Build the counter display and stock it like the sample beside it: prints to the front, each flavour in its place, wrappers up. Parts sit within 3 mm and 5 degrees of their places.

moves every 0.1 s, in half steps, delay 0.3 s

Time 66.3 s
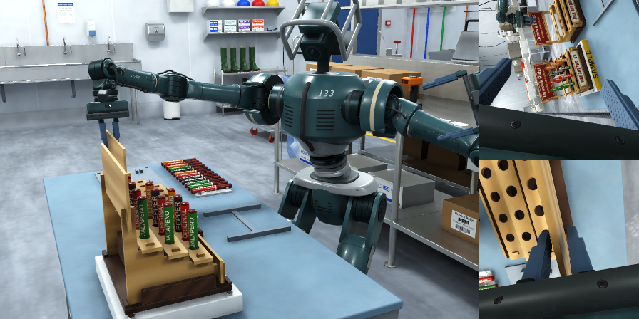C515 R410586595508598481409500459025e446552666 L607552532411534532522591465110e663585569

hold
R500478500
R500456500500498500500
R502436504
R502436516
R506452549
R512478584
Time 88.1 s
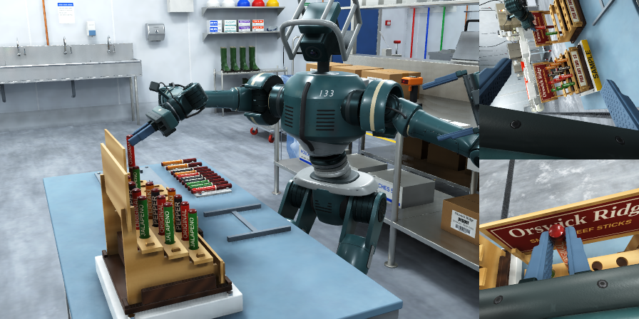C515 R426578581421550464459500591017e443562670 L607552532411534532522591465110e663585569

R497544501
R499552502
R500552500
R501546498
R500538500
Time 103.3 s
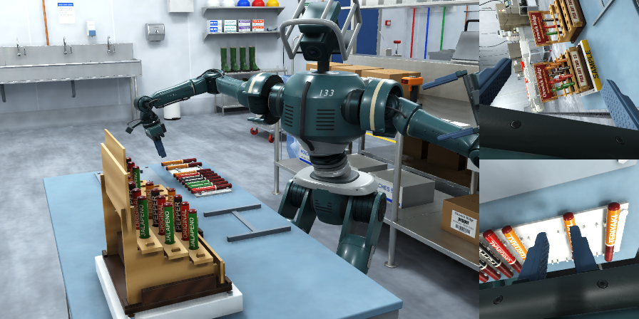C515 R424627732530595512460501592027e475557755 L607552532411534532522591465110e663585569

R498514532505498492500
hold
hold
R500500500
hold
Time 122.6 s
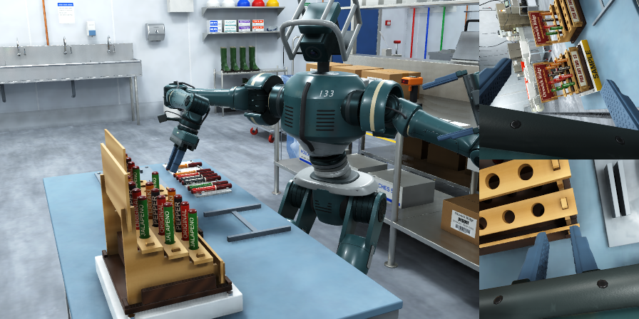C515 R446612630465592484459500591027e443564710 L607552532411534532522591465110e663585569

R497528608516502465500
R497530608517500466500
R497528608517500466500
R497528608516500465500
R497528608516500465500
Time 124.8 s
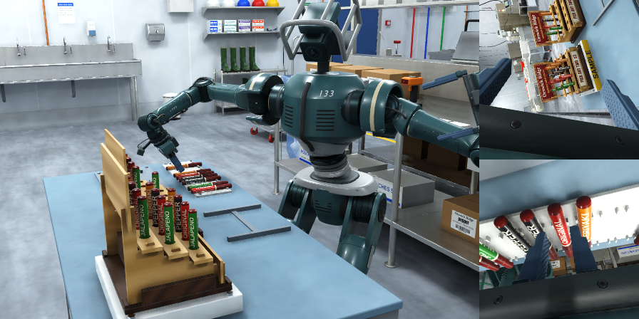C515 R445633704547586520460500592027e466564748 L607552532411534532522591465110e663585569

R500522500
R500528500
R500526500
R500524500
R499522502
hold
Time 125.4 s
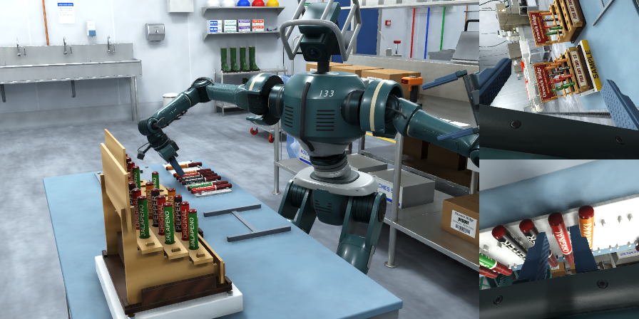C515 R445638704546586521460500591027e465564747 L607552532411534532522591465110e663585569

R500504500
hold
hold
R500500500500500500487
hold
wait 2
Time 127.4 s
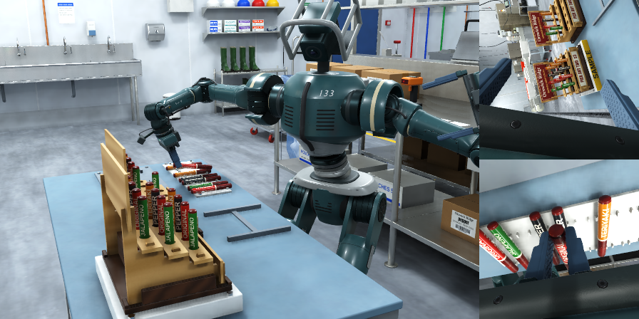C515 R444625692528595513460499592017e467565749 L607552533411534532522591465110e663584569

R495450401484500532500
R493452400484500532500
R492452397484500535500
R494452399484500535500
R494452399484498535500
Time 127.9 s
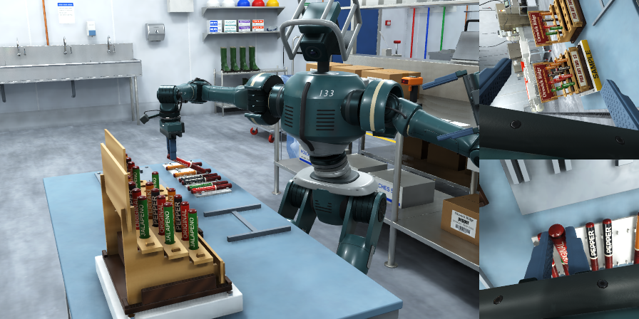C515 R442612666498600500460500592017e459565741 L607552533411534532522591465110e663585569

R493452400484498532500
R494452399484500532500e464484415
R494454399484500535500e469478408
R493454396484500535500
R493456396484500535500
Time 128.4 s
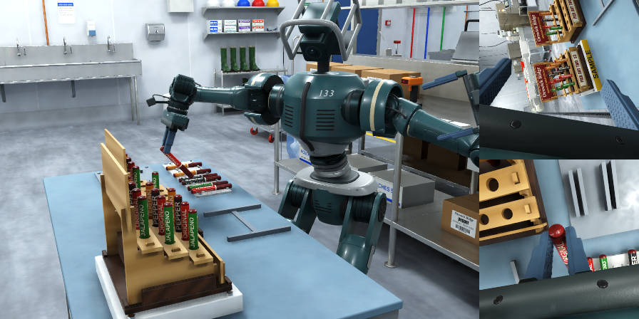C515 R440599640468594486459500591017e447564723 L607552532411534532522591465110e663584569

R495458397484500535500
R496460395484500535500
R497462394483498534500
R496468392484498535500
R497476398486500533500e511488412
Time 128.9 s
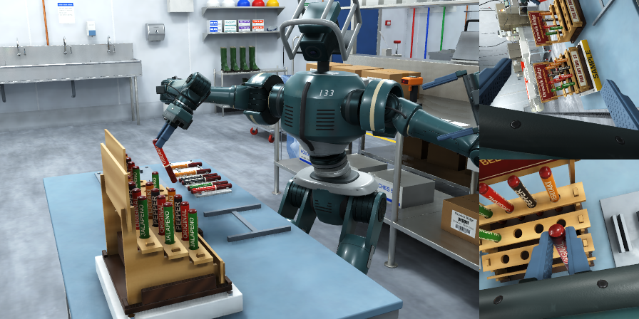C515 R438588613441576475460499591017e441559697 L607552532411534532522591465110e663584569

R497494420487500527500
R498508448490498520500
R499512476495498511500
hold
R500502500
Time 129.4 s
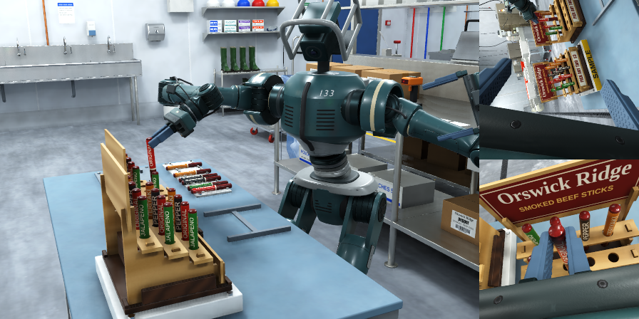C515 R438582588422553466459499591017e443557674 L607552532411534532522591465110e663585569

hold
hold
hold
R499500502
hold
R499500502
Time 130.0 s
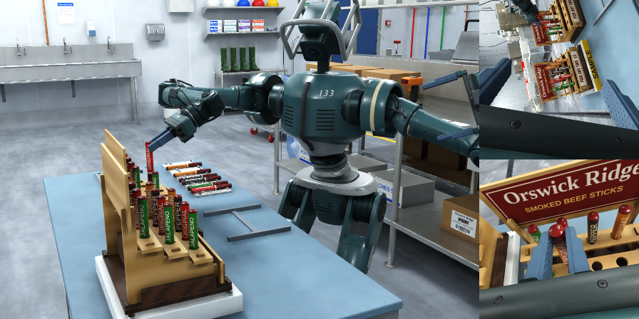C515 R437584586421550465459499591017e443558671 L607552532411534532522591465110e663584569

hold
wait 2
R502512501
R502528501
R500548500
R498558499
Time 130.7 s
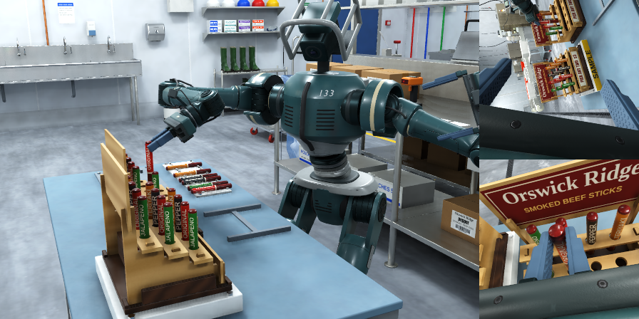C515 R437584587421550465459499591017e443558671 L607552532411534532522591465110e663584569

R500562500
R500556500
R502544501
R500530500
R500514500
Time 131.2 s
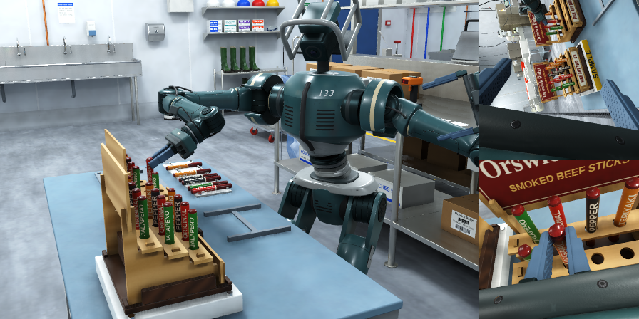C515 R437597587421550465459499591017e443564671 L607552532411534532522591465110e663585569

R500504500
hold
hold
R500500500500500500510
hold
hold
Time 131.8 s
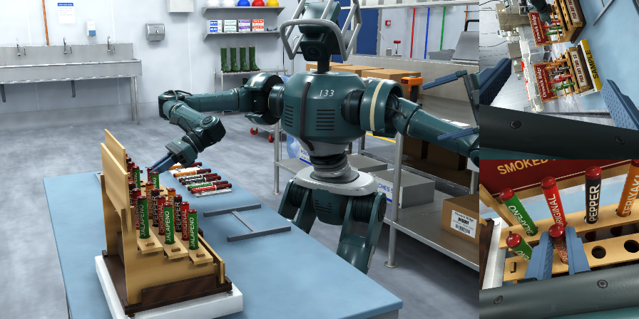C515 R438602587421550465459499591017e443567671 L607552532411534532522591465110e663584569

hold
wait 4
R513486506
R525476516501502498500
R528484542506502487500e495482523 Le500500500
R519504567511500476500
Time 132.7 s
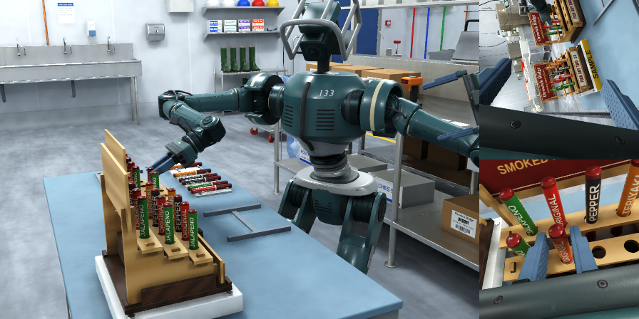C515 R437602587421550465459499591027e443567671 L607552532411534532522591465110e663584569

R510520585513500468500
R508528591516500465500
R507530593516500465500
R505530591516500465500
R504532593516500465500
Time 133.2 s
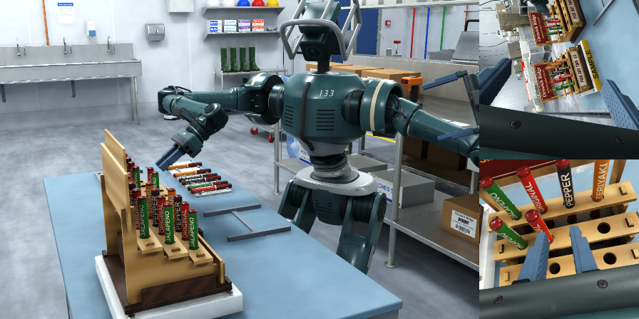C515 R443601599429563468459500591027e441565680 L607552532411534532522591465110e663585569

R505532591516500465500
R505530591517502466500
R505530591517500466500
R505530591517500463500
R504530593517500463500
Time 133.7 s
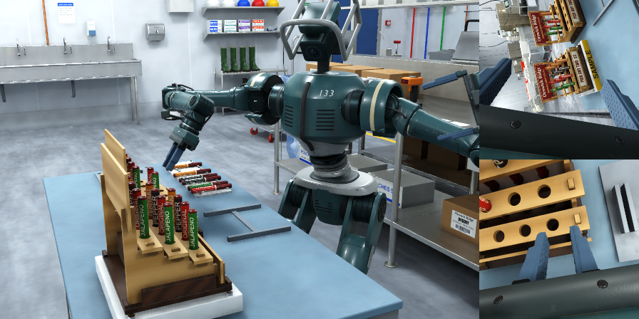C515 R444609624453586479459500591027e442566705 L607552532411534532522591465110e663585569

R505528591516500465500
R505530591516500465500
R505530591516502465500
R502530592517502466500
R505528591517500466500
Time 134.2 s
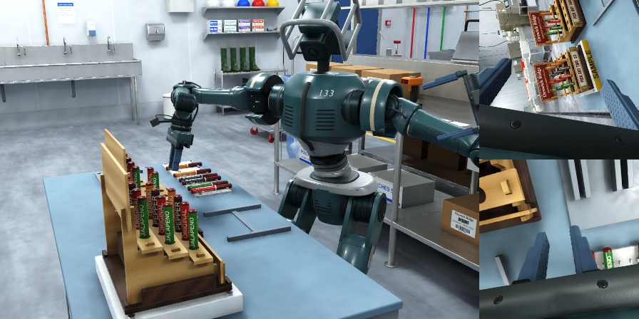C515 R446617647483598492459500591027e449566727 L607552532411534532522591465110e663585569

R505528591516500465500
R504528590516500465500e528502535
R504530590516500465500e522502529
R502530589517500466500e516502520
R502528585516500468500
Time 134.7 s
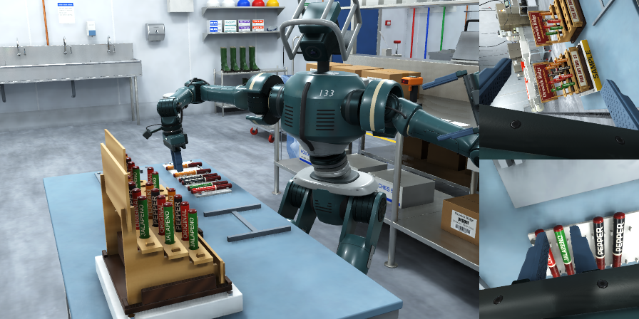C515 R447624671514599506460500592027e459564741 L607552532411534532522591465110e663585569

R503528569513500473500
R503524547510500480500
R501514524507500490500
hold
hold
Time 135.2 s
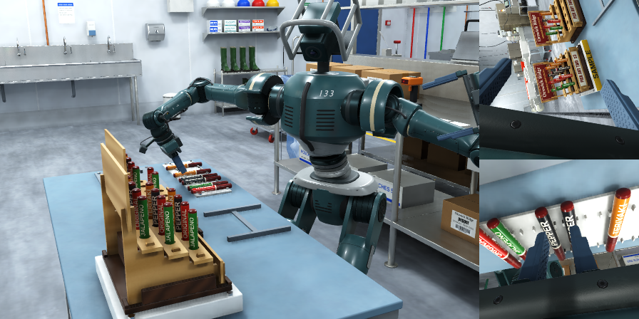C515 R448631693543589518460500592027e463564745 L607552532411534532522591465110e663585569

hold
hold
R498512499
R498522499
R500528500
R500526500499500502500
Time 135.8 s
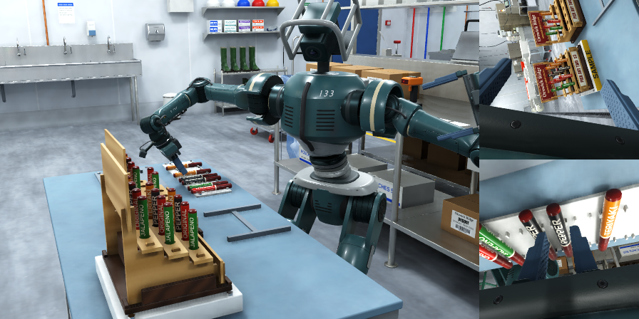C515 R448633696546586521460500592027e463564745 L607552532411534532522591465110e663585569

R500524500
R500520500
R500512500
hold
R500502500
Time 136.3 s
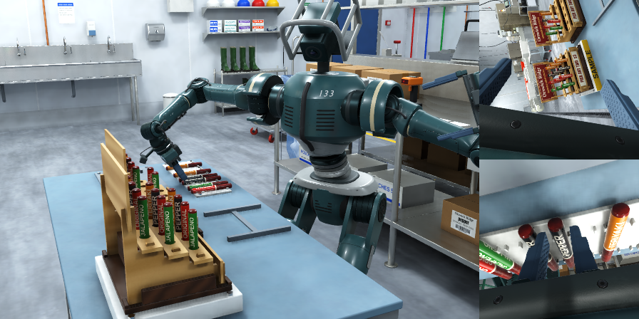C515 R448639696546586520460500592027e461564744 L607552532411534532522591465110e663585569

hold
R500500500500500500487
hold
hold
hold
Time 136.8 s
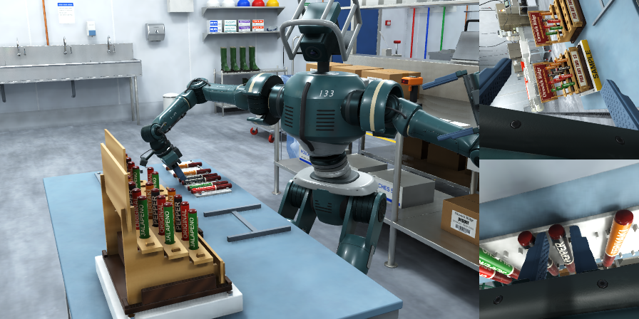C515 R448641696546587520460500592026e461564743 L607552532411534532522591465110e663585569

hold
R500500500500500500496
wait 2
R499480497
R497458493498498503500
R494442477493498515500
R492436457488500526500
R490438441487500532500
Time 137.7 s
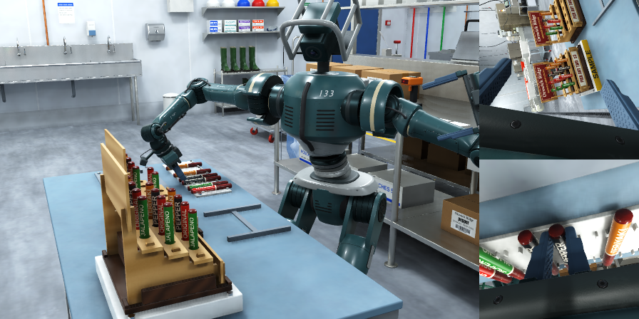C515 R448640696546587520460500592017e461564743 L607552532411534532522591465110e663585569

R488442430486500533500
R486446422484500532500
R487446420484500532500
R488448419486500533500
R486450419484500535500
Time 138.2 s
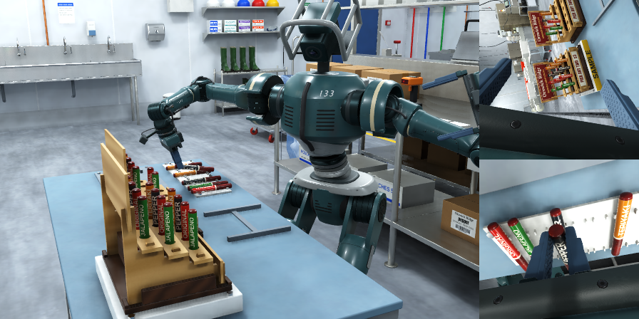C515 R446625684525596512459500591017e464564746 L607552532411534532522591465110e663585569

R485450416483500534500
R487450418484500532500
R488452416486500533500
R486452415484500535500
R486452415484500535500e465492437
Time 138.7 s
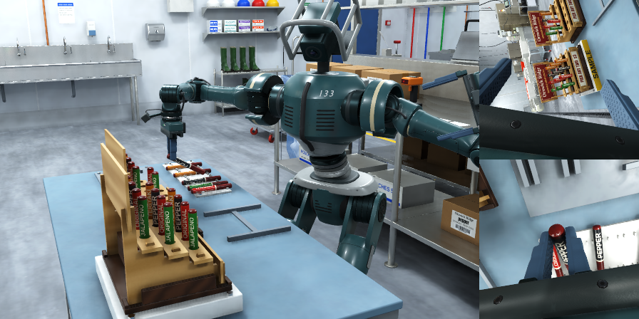C515 R442611663495600498459500591017e457564738 L607552532411534532522591465110e663585569

R486452415484500535500e470488433
R487454413484500535500e470486428
R487456413484500535500
R487454413486500533500
R487454413484498532500
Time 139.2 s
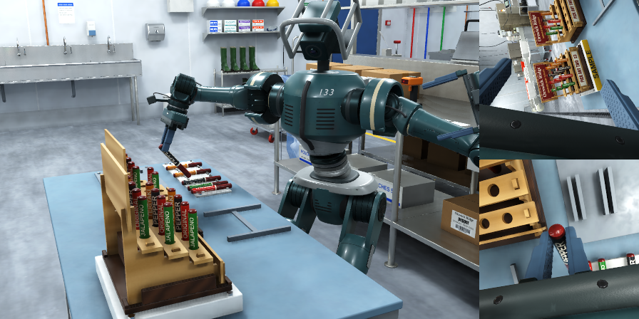C515 R438598641464592485459499591017e447563722 L607551533411534532522591465110e663584569

R486458410483498534500
R486462410484500535500
R489468410484500535500
R491476411486500533500e499494421
R492494431487500527500
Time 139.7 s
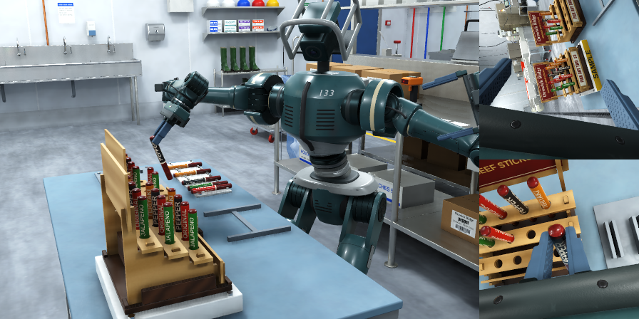C515 R435587618438574472459500591017e441561702 L607552532411534532522591465110e663584569

R493508455491498521500
R497512479495498511500
R499504494
hold
hold
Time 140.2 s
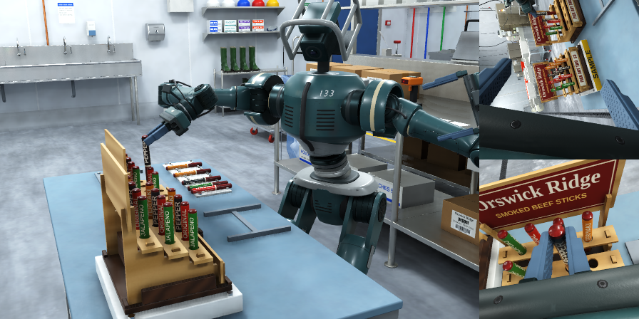C515 R433583599422552465459499591017e441561684 L607552532411534532522591465110e663585569

R499508502
R499520502
R500536500
R500546500
R500552500499500502500
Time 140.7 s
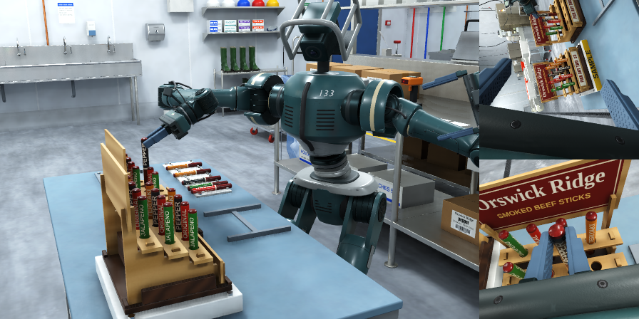C515 R432585598421550465459499591017e441562684 L607552532411534532522591465110e663584569

R502552501
R502546501
R500538500
R500528500
R500520500
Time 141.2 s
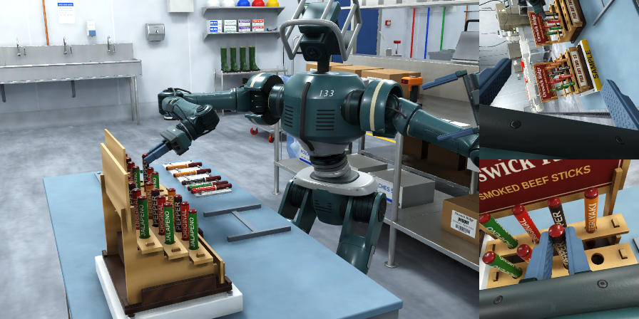C515 R432597598421549464459499591017e441567684 L607552532411534532522591465110e663585569

R500512500
Re500494500
hold
hold
hold
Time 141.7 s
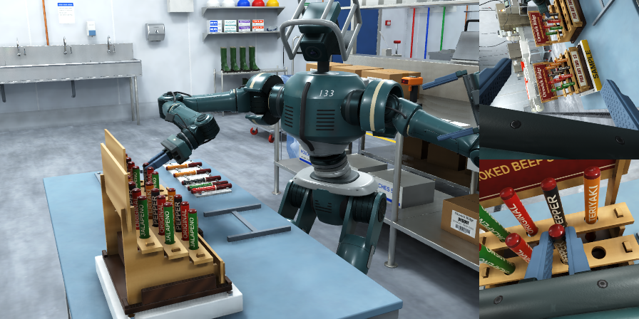C515 R432602598421549464459499591017e441570684 L607552532411534532522591465110e663585569

hold
R500500500501500498510
hold
hold
hold
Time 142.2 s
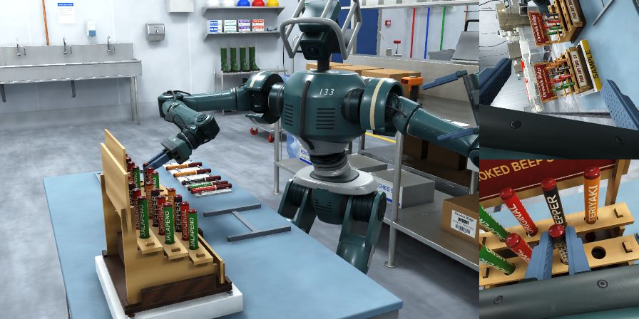C515 R432602598421549464459499591018e441569684 L607552532411534532522591465110e663585569

hold
hold
R515486507
R527476520501502498500
R523484553505502489500
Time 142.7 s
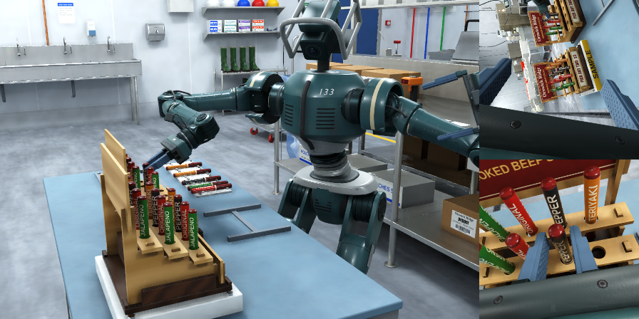C515 R432602598421550465459499591027e441569684 L607552532411534532522591465110e663584569

R510506588511500476500
R500522610514500467500
R497528615516500465500
R494530615516500465500
R494530615516500465500
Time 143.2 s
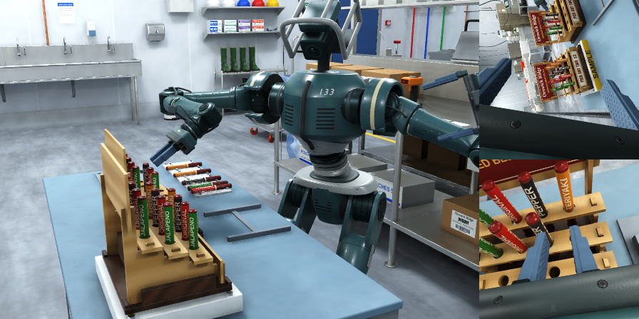C515 R437601611427560467459500591027e441567692 L607552532411534532522591465110e663584569

R494530615516500465500
R496530614516500465500
R494530615517500463500
R494530615517500463500
R494530615516500465500e563498576
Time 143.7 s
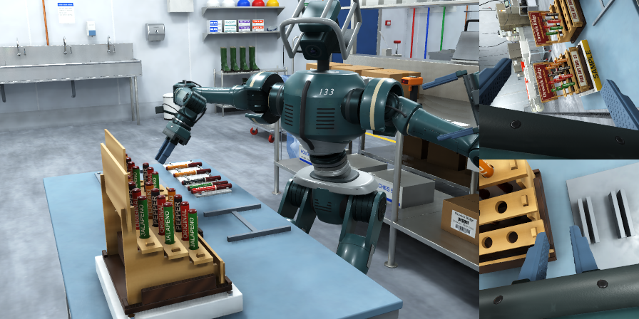C515 R435608641450584477459500591027e448565725 L607552532411534532522591465110e663584569

R494530615517500466500e560502565
R493530614517500466500
R493530614517500466500
R494528615516500465500
R494528615516500465500
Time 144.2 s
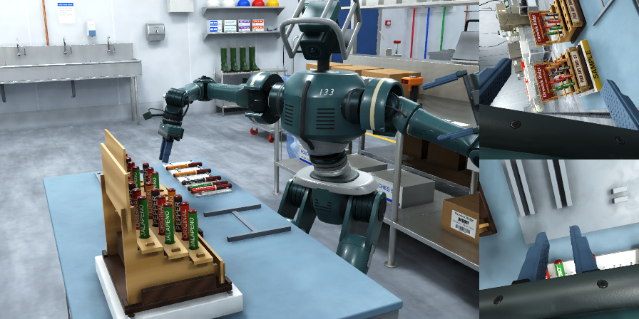C515 R434616671479597490459500591027e465564748 L607551532411534532522591465110e663584569

R494528615517500466500e524496518
R494528613517500466500e513498509
R492528612517500466500e503496502
R493528614517500466500
R494528613517500466500
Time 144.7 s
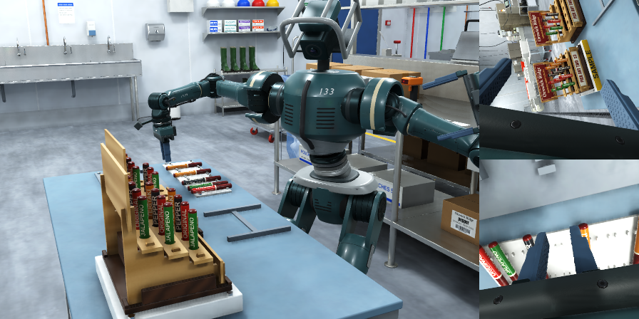C515 R433623701511599504459501591027e476562755 L607551532411534532522591465110e663584569

R494530608516500468500
R494528587513500473500
R495524563510500480500
R497514534507498490500
hold
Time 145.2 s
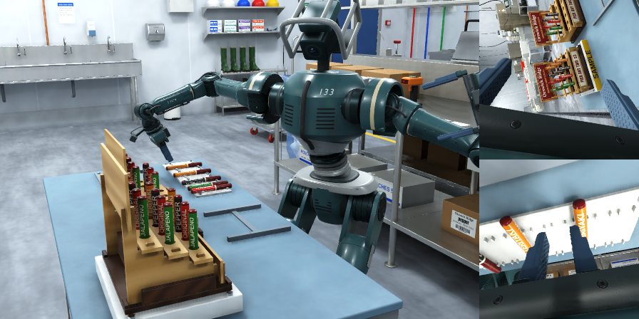C515 R431631730540590517460500592027e474560754 L607552532411534532522591465110e663584569

R500502500500500500500
hold
hold
hold
hold
